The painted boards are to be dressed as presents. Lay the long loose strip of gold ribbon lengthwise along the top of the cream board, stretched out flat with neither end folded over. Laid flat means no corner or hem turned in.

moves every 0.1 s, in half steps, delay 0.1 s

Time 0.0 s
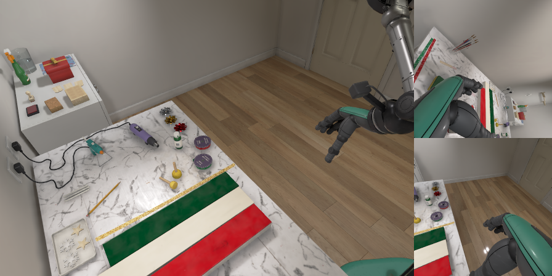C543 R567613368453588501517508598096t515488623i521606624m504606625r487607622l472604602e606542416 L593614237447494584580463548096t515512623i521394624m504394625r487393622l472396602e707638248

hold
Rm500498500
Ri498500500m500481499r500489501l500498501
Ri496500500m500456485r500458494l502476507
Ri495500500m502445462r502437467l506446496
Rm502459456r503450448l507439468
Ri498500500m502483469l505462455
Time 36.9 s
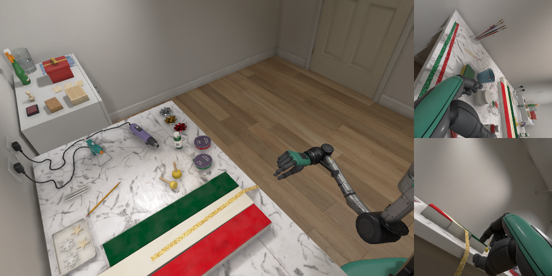C543 R556698411419552472453415478012t515527624i515566626m506544574r490540566l478539560e621696352 L593666237447494584580463548096t515512623i521394624m504394625r487393622l472396602e712692237

hold
hold
hold
hold
hold
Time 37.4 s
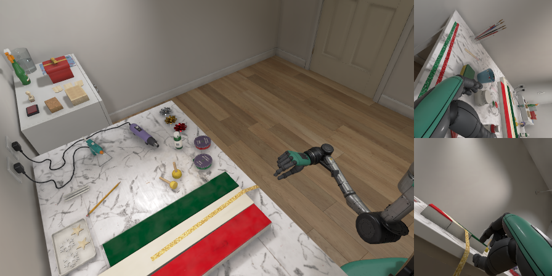C543 R556698411419552472453415478012t515527624i515566626m506544574r490540566l478539560e621696352 L593666237447494584580463548096t515512623i521394624m504394625r487393622l472396602e712692237

hold
hold
hold
hold
hold
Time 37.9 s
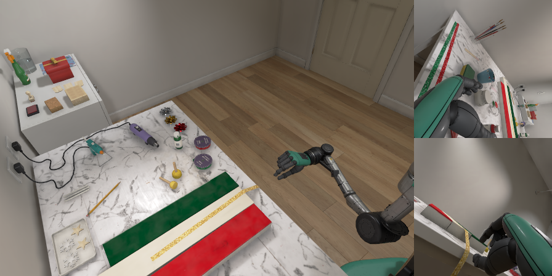C543 R556698411419552472453415478012t515527624i515566626m506544574r490540566l478539560e621696352 L593666237447494584580463548096t515512623i521394624m504394625r487393622l472396602e712692237

hold
hold
hold
hold
R499496497
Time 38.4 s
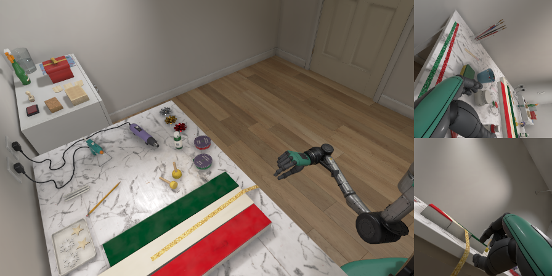C543 R556698411419552472453415478012t515527624i515566626m506544574r490540566l478539560e621696352 L593666237447494584580463548096t515512623i521394624m504394625r487393622l472396602e712692237

R495482496
R490466492501498498500
R475450481503494492500
R457440466505488485500e478494501
R438438453507484479500e471492505
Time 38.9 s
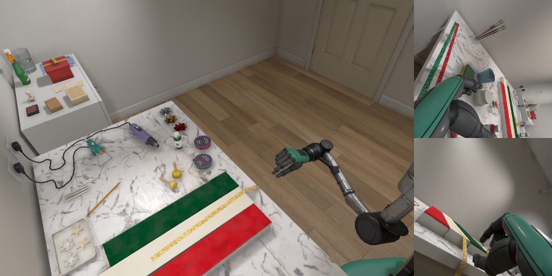C543 R552690407422555471450417476013t515527624i515566626m506544574r490540566l478539560e620696352 L593666237447494584580463548096t515512623i521394624m504394625r487393622l472396602e712692237

R424442445510482478500e481496517
R413450441510482478500e489498530
R407458439511482476500e480494539
R404468443511482476500e475492553
R399476443510484478500e464484553
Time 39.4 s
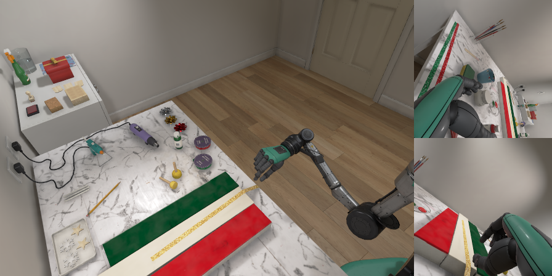C543 R532678392441573465439431460013t515527624i515566626m506544574r490540566l478539560e614695357 L593666237447494584580463548096t515512623i521394624m504394625r487393622l472396602e712692237

R396488446505490485500e455480531
R395498448502496494500e449476505
R398512451e454478492
R402522454e459476490
R416532462e467480491
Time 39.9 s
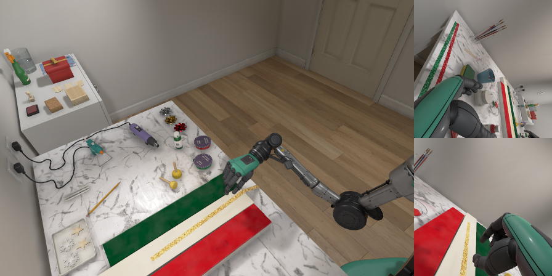C543 R503678378451579464436439454013t515527624i515566626m506544574r490540566l478539560e601688364 L593666237447494584580463548096t515512623i521394624m504394625r487393622l472396602e712692237

R436538471e475486491
R460538482
R477532488
R491520495
R498508499500500500500
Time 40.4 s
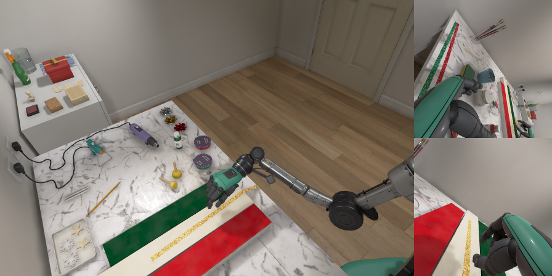C543 R493686373450579464436438454013t515527624i515566626m506544574r490540566l478539560e598686362 L593666237447494584580463548096t515512623i521394624m504394625r487393622l472396602e712692237

hold
hold
R501510498
R503520497
R503522497
R503516499
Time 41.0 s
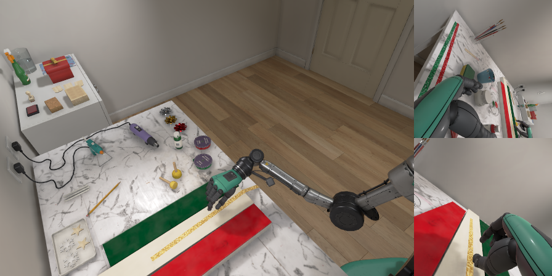C543 R493689373450579464436439454013t515527624i515566626m506544574r490540566l478539560e599687362 L593666237447494584580463548096t515512623i521394624m504394625r487393622l472396602e712692237

R500512500
R500508500
hold
hold
Rt500497501
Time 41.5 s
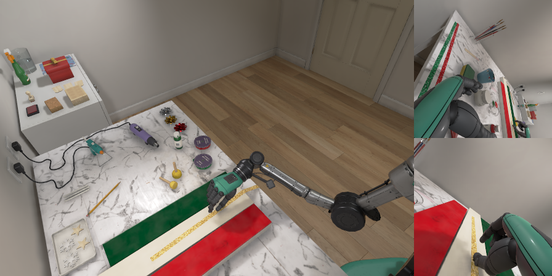C543 R493691373450579464436439454010t515530624i515566626m506544574r490540566l478539560e599687362 L593666237447494584580463548096t515512623i521394624m504394625r487393622l472396602e712692237

hold
Rt500496501
Rt499495501
hold
R492502493t499494501
R484504486
R474504478t500494501
R467504473500502500500
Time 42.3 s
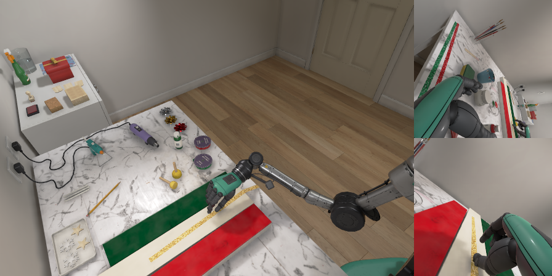C543 R491691371450579464436438454011t515529624i515566626m506544574r490540566l478539560e598686361 L593666237447494584580463548096t515512623i521394624m504394625r487393622l472396602e712692237

R457506466t500494501
R450506461500502500500
R449504459502504501500
R447504458t500494501
R447506458500502500500
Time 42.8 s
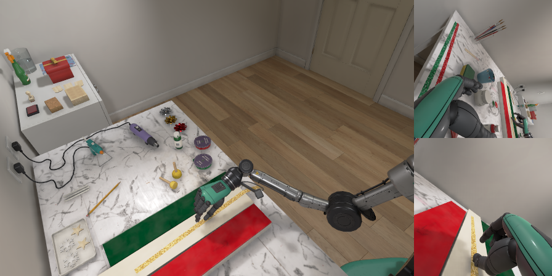C543 R480690363449579466435439455012t515527624i515566626m506544574r490540566l478539560e592682359 L593666237447494584580463548096t515512623i521394624m504394625r487393622l472396602e712692237

R446506460500502500500
R446506462499502502500
R446504462
R446504460499502502500
R448504460499502504500
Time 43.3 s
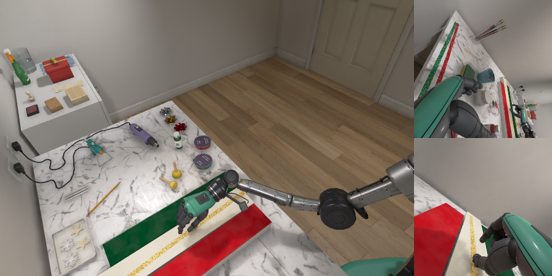C543 R466690353449579466435438456013t515527624i515566626m506544574r490540566l478539560e583673358 L593666237447494584580463548096t515512623i521394624m504394625r487393622l472396602e712692237

R451504464499500504500
R458504470499500504500
R466502475
R477502481
R487502489
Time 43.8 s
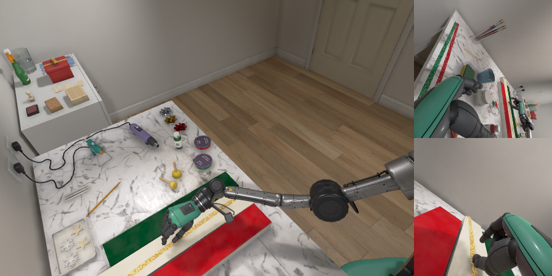C543 R455690346447577465436436458014t515526625i515566626m506544574r490540566l478539560e575662359 L593666237447494584580463548096t515512623i521394624m504394625r487393622l472396602e712692237

hold
R499504497
Rt500497501
R499502497t500498500
R500490500
R499470502
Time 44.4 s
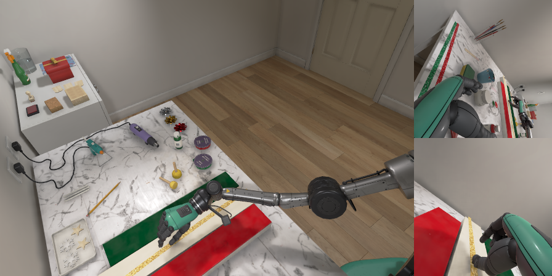C543 R454690345446577465436436458015t515525625i515566626m506544574r490540566l478539560e575661359 L593666237447494584580463548096t515512623i521394624m504394625r487393622l472396602e712692237

R502444507499498502500t500501500
R507424515t500501500i500503500
R516412527497498503500t500495500i500508500
R523408538497496503500t500489500i500513500e502502505
R531410551497496503500t500485500i500515500e500500511
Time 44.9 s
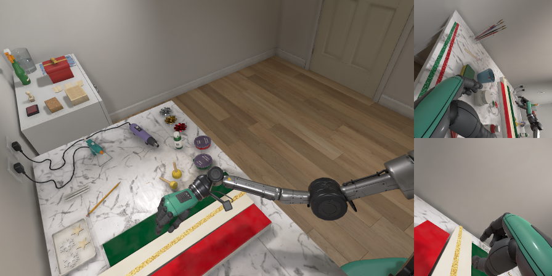C543 R457670350446575463438434457024t515520625i515574626m506544574r490540566l478539560e576663359 L593666237447494584580463548096t515512623i521394624m504394625r487393622l472396602e712692237

R538416560497496503500
R546428567497496503500
R550436573495494502500
R555444579495494502500
R557450580497496503500e505502534
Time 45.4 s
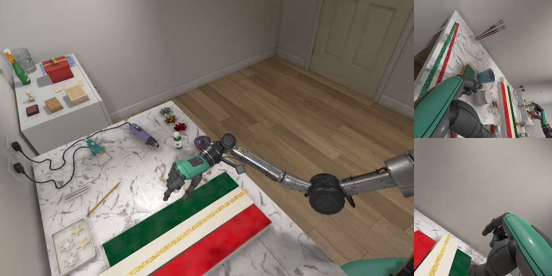C543 R469652367445573459442431457040t515509625i515584626m506544574r490540566l478539560e577665366 L593666237447494584580463548096t515512623i521394624m504394625r487393622l472396602e712692237

R555458577497496503500e505502529
R551464571497496503500e504498531
R543476558497496501500
R533482544497496501500
R519492524
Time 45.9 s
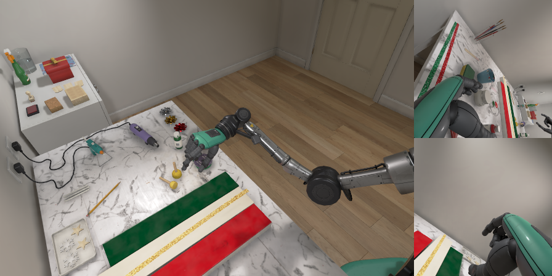C543 R482644383444570456445429456040t515509625i515584626m506544574r490540566l478539560e579665373 L593666237447494584580463548096t515512623i521394624m504394625r487393622l472396602e712692237

R507496509
hold
hold
hold
hold
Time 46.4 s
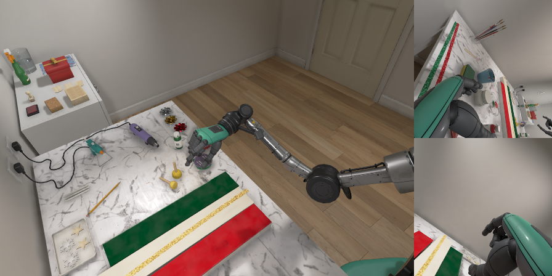C543 R483643384445570456445429456040t515509625i515584626m506544574r490540566l478539560e579665374 L593666237447494584580463548096t515512623i521394624m504394625r487393622l472396602e712692237

hold
hold
hold
hold
hold
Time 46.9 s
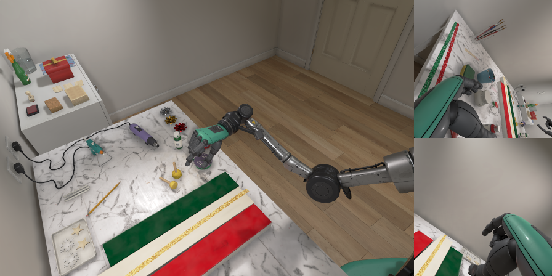C543 R483643384445570456445429456040t515509625i515584626m506544574r490540566l478539560e579665374 L593666237447494584580463548096t515512623i521394624m504394625r487393622l472396602e712692237

done
